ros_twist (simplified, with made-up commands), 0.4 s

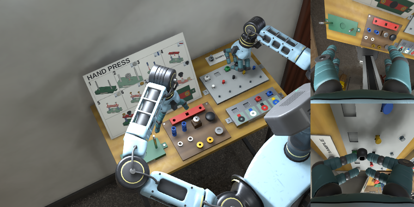R 561 -302 34, 10 36 -93, -97 24 -2, 16, tips 19 -16 108, 19 16 109, -19 15 108, -19 -15 108. L 466 120 244, 0 0 -100, 0 -100 0, 112, tips 19 66 131, 19 -66 131, -19 -66 131, -19 66 131. Base. Camera -139 514 1458, 47 -27 -84, -64 -77 -11

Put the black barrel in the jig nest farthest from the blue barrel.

right_twist: {linear: {x: -0.159, y: 0.174, z: 0.003}, angular: {x: -0.03, y: -0.16, z: -0.01}}
right_gripper: {position: 0.013}
right_thumb: {thumb_x: 0.000, thumb_y: 0.000, thumb_z: 0.000}
right_index: {index_x: 0.000, index_y: 0.000, index_z: 0.000}
right_middle: {middle_x: 0.000, middle_y: 0.000, middle_z: 0.000}
right_ring: {ring_x: 0.000, ring_y: 0.000, ring_z: 0.000}
left_twist: {linear: {x: 0.000, y: 0.000, z: 0.000}, angular: {x: 0.00, y: 0.00, z: 0.00}}
left_gripper: {position: 0.112}
left_thumb: {thumb_x: 0.000, thumb_y: 0.000, thumb_z: 0.000}
left_index: {index_x: 0.000, index_y: 0.000, index_z: 0.000}
left_middle: {middle_x: 0.000, middle_y: 0.000, middle_z: 0.000}
left_ring: {ring_x: 0.000, ring_y: 0.000, ring_z: 0.000}
cmd_vel: {linear: {x: 0.000, y: 0.000}, angular: {z: 0.000}}
